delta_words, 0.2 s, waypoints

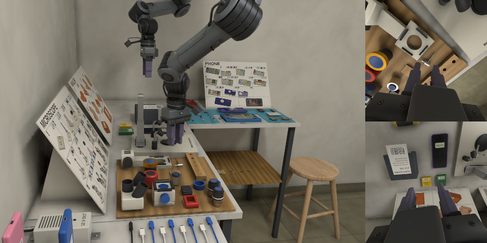R -150 253 1477, 0 100 0, 29 0 -96, 46. L -7 414 1062, 0 100 0, 76 0 65, 24. Base. Camera 515, 2 31 95, 100 -5 0

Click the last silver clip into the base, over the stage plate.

R right 0 tipaway 0 L right 9 down 20 away 9 cw 15 open 16 B500500500
